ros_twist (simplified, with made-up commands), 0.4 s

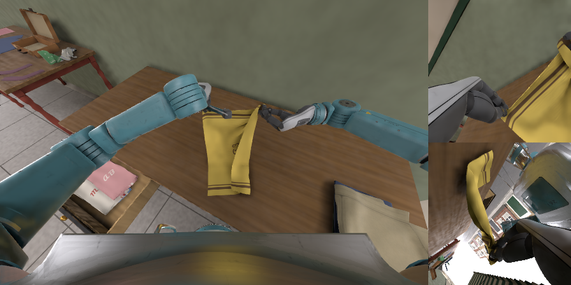R 494 -170 1062, 65 76 0, -75 64 -15, 0, tips 18 44 125, 23 55 127, 3 44 122. L 510 30 1054, 25 -1 -97, -96 7 -25, 0, tips 14 -44 124, 22 -50 126, 4 -45 125. Base. Head 0 55. Camera 126 0 1396, 57 0 -82, 0 -100 0

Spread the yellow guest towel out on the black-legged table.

right_twist: {linear: {x: 0.086, y: -0.004, z: -0.016}, angular: {x: 0.27, y: 0.33, z: 0.09}}
right_gripper: {position: 0.000}
right_thumb: {thumb_x: 0.000, thumb_y: 0.000, thumb_z: 0.000}
right_index: {index_x: 0.000, index_y: 0.000, index_z: 0.000}
right_middle: {middle_x: 0.000, middle_y: 0.000, middle_z: 0.000}
left_twist: {linear: {x: 0.058, y: -0.002, z: -0.014}, angular: {x: 0.00, y: 0.00, z: 0.13}}
left_gripper: {position: 0.000}
left_thumb: {thumb_x: 0.000, thumb_y: 0.000, thumb_z: 0.000}
left_index: {index_x: 0.000, index_y: 0.000, index_z: 0.000}
left_middle: {middle_x: 0.000, middle_y: 0.000, middle_z: 0.000}
cmd_vel: {linear: {x: 0.000, y: 0.000}, angular: {z: 0.000}}
head: {pan: 0.00, tilt: 0.00}
